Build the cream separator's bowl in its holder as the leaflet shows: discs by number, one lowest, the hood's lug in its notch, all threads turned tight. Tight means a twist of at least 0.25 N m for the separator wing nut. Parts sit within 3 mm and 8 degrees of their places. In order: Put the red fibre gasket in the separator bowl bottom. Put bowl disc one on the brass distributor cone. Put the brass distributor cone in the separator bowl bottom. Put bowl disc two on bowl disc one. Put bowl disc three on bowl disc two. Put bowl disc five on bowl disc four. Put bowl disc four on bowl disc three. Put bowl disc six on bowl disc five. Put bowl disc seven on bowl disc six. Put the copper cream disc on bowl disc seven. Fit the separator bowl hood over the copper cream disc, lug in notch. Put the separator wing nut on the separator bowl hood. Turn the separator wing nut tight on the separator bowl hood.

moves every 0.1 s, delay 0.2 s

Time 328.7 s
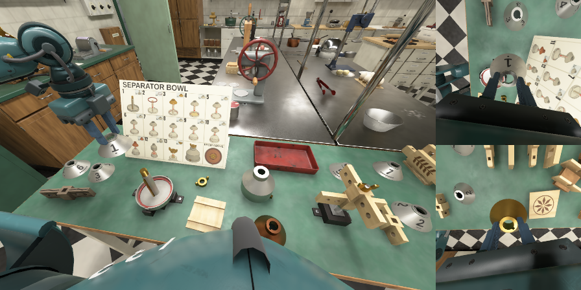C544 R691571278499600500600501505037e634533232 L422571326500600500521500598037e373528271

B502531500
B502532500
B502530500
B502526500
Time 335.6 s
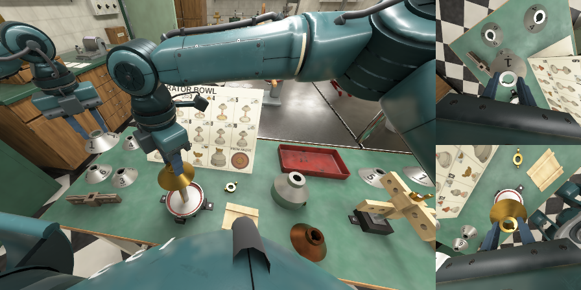C544 R471573303500600500570500428037e546511295 L411571330500600500578500562037e371532268

R501523500
R500522499500500500500
R500520499
R500518500
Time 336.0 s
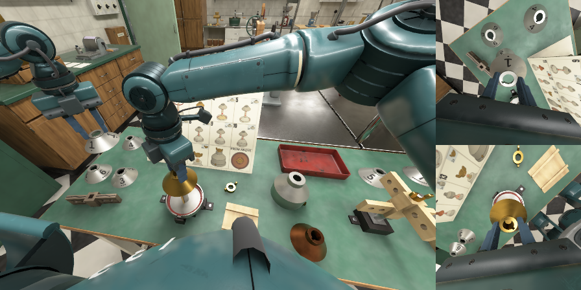C544 R472581303499600500569500428037e547514296 L411571330500600500578500562037e371532268

R500519500
R500522500
R500526499
R500526500e496510502
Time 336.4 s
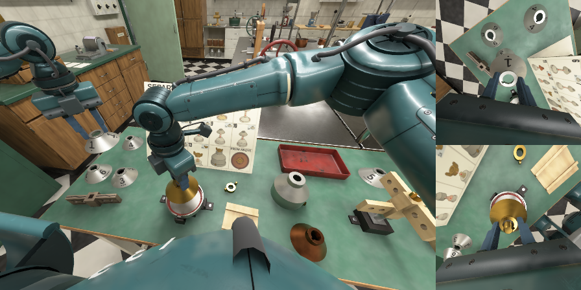C544 R472590303500600500569500428037e546519297 L411571330500600500578500562037e371532268

R500523500
R500515500
R501508499
R501503500
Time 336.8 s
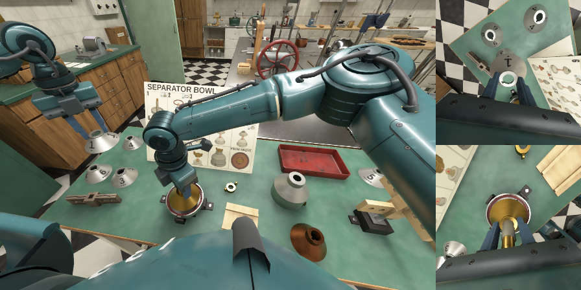C544 R472602303500600500569500428037e545524298 L411571330500600500578500562037e371532268

R500500500
hold
hold
R500499500500500500540
R500498500500500500540
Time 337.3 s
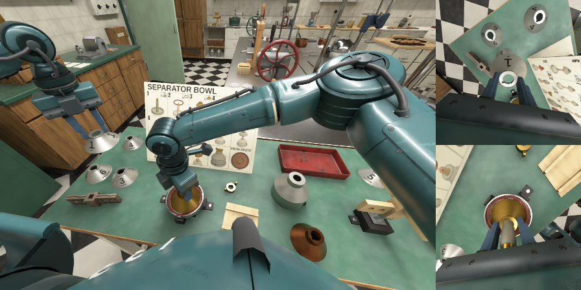C544 R472604303500600500569500428037e544525299 L411571330500600500578500562037e371532268

R500498500500500500540
R500497500500500500532
R501492500
R502485500 L501500499
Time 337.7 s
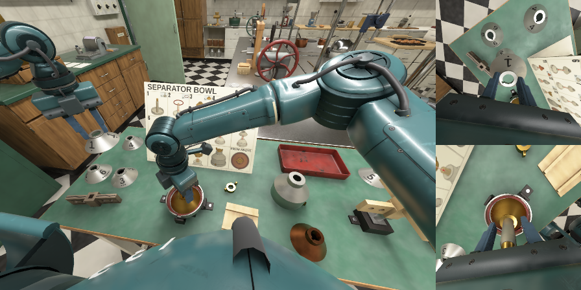C544 R472604303500600500569500428057e544525299 L411571330500600500578500562037e371532268

R506474499 L506500497
R512466499 L512500494
R526463498 L522501490
R540466496e541476493 L531501486e504492506
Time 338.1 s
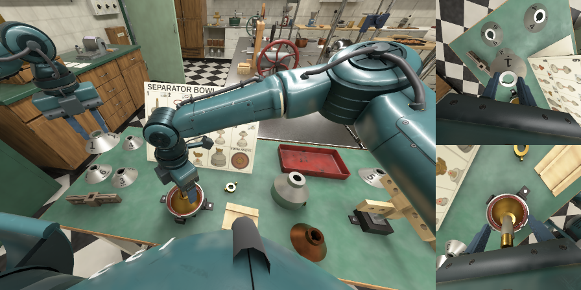C544 R474597302500600500569500428080e547521298 L412571330500600500578500562037e371532268

R551476496 L539501482
R556486495 L543501479
R558491495 L545502479499500500500
R558491495 L545502479
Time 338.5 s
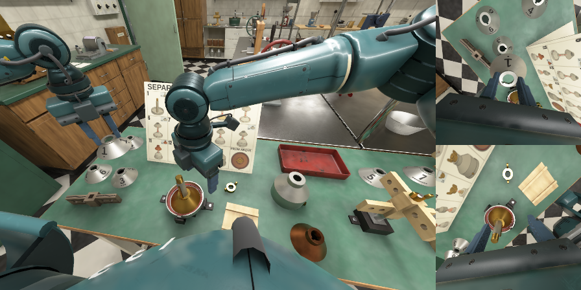C544 R490583301499600501569501428080e564512296 L424571324500600500578500562037e372529271

R559492495e556497475 L545502479e517482522
R559492495e555499470 L545502478e520480523
R559492494e553504466 L544502479e523481524
R559493495e551507462 L541502481
